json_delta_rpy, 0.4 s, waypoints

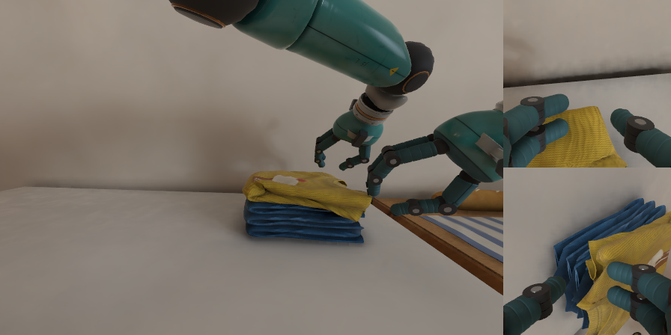R 503 -168 889, 42 60 -68, 3 74 67, 34, tips 0 -26 145, 12 25 146, -12 24 146. L 696 -140 917, 71 19 -68, -1 -96 -28, 34, tips 0 29 145, 12 -23 146, -12 -23 146. Base. Head 6 9. Camera 189 9 977, 98 10 -15, 10 -100 0

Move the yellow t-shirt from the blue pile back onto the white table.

{"right": {"position": {"x": 3.1, "y": 13.1, "z": -5.2}, "rotation": {"roll": 3.0, "pitch": -0.6, "yaw": -0.4}, "thumb": {"thumb_x": 0.0, "thumb_y": -0.8, "thumb_z": -0.1}, "index": {"index_x": 0.0, "index_y": 0.5, "index_z": 0.1}, "middle": {"middle_x": 0.0, "middle_y": 0.5, "middle_z": 0.1}}, "left": {"position": {"x": 1.9, "y": -0.8, "z": -9.4}, "rotation": {"roll": 0.5, "pitch": -0.4, "yaw": 0.0}, "grip": 0.24, "thumb": {"thumb_x": 0.0, "thumb_y": -3.6, "thumb_z": 0.1}, "index": {"index_x": 0.0, "index_y": -1.1, "index_z": 0.7}, "middle": {"middle_x": 0.0, "middle_y": -0.8, "middle_z": 1.1}}, "base": {"forward": 0.0, "left": -0.2, "turn_left": 0.0}}
